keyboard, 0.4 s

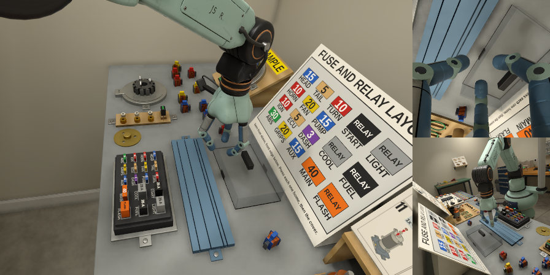R 76 421 455, -2 100 -1, 97 3 25, 33, tips 0 -25 147, 21 12 147, -21 12 147. Base. Camera 520, 6 66 75, 100 -9 0

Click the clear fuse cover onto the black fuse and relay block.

> d60 f1 w4 l1
